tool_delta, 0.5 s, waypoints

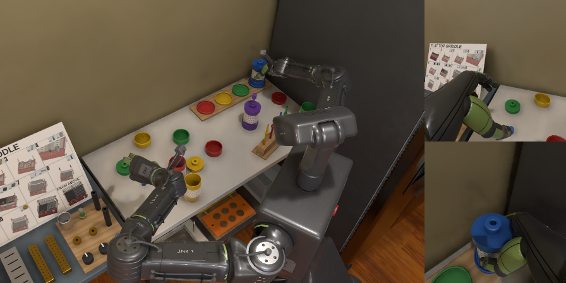R 280 1238 1504, -48 85 23, 38 -3 92, 51, tips 22 15 124, 24 82 125, 6 80 124, -10 43 56, -22 41 51. L -169 1107 860, -9 77 63, 93 28 -22, 81, tips 15 1 124, 24 -94 125, 6 -94 125, -10 -40 66, -22 -39 59. Base. Camera 2148, 4 75 66, 100 -5 0

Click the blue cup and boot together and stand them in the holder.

R500501488500500500535t496477498i499519500m500523500r500499502l500499503 L500500500500500500501t500501500i500500500m500500499r500499499l500500500
